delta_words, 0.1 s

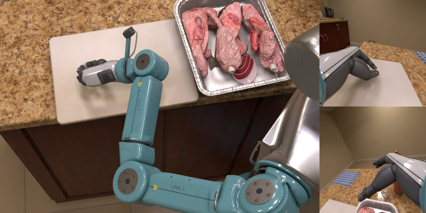R 228 786 867, -84 54 -6, -11 -5 99, 96, tips 15 -12 123, 21 106 124, 4 106 125. L -195 1090 648, -44 66 62, 82 1 57, 0, tips 15 -37 124, 16 -56 126, 6 -44 73. Camera 1137, 0 90 44, 100 0 0

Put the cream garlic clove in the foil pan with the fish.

R right 0 L right 21 up 12 near 2 tipnear 1 cw 9t500498499i500502499m500500499
